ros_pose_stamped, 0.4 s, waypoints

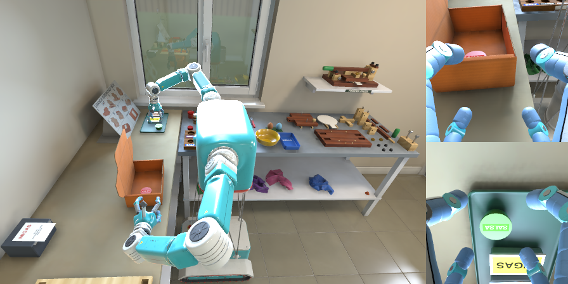R 411 -434 110, 0 0 -100, 71 -70 0, 71, tips 0 -43 123, 42 0 123, 0 42 123, -43 0 123. L 325 292 123, 3 -97 -26, -73 -19 65, 80, tips 0 47 123, 46 0 123, 0 -46 123, -46 0 123. Base. Camera 134 895 877, -7 -81 -58, -100 5 5
right_pose: {position: {x: 0.4105, y: -0.4339, z: 0.1100}, orientation: {x: -0.923, y: -0.385, z: 0.000, w: 0.001}}
right_gripper: {position: 0.0713}
right_thumb: {thumb_x: 0.0000, thumb_y: -0.0426, thumb_z: 0.1227}
right_index: {index_x: 0.0425, index_y: 0.0000, index_z: 0.1227}
right_middle: {middle_x: 0.0000, middle_y: 0.0421, middle_z: 0.1226}
right_ring: {ring_x: -0.0431, ring_y: 0.0000, ring_z: 0.1235}
left_pose: {position: {x: 0.3253, y: 0.2920, z: 0.1227}, orientation: {x: 0.730, y: -0.309, z: 0.254, w: 0.554}}
left_gripper: {position: 0.0797}
left_thumb: {thumb_x: 0.0000, thumb_y: 0.0468, thumb_z: 0.1234}
left_index: {index_x: 0.0463, index_y: 0.0000, index_z: 0.1231}
left_middle: {middle_x: 0.0000, middle_y: -0.0462, middle_z: 0.1230}
left_ring: {ring_x: -0.0461, ring_y: 0.0000, ring_z: 0.1233}
base: {forward: 0.0000, left: 0.0000, turn_left: 0.000}

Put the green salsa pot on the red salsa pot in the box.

right_pose: {position: {x: 0.4099, y: -0.4851, z: 0.0470}, orientation: {x: -0.922, y: -0.386, z: 0.001, w: -0.001}}
right_gripper: {position: 0.0717}
right_thumb: {thumb_x: 0.0000, thumb_y: -0.0427, thumb_z: 0.1227}
right_index: {index_x: 0.0428, index_y: 0.0000, index_z: 0.1227}
right_middle: {middle_x: 0.0000, middle_y: 0.0424, middle_z: 0.1226}
right_ring: {ring_x: -0.0430, ring_y: 0.0000, ring_z: 0.1236}
left_pose: {position: {x: 0.3255, y: 0.2924, z: 0.1225}, orientation: {x: 0.729, y: -0.309, z: 0.255, w: 0.555}}
left_gripper: {position: 0.0799}
left_thumb: {thumb_x: 0.0000, thumb_y: 0.0463, thumb_z: 0.1226}
left_index: {index_x: 0.0462, index_y: 0.0000, index_z: 0.1228}
left_middle: {middle_x: 0.0000, middle_y: -0.0465, middle_z: 0.1230}
left_ring: {ring_x: -0.0455, ring_y: 0.0000, ring_z: 0.1231}
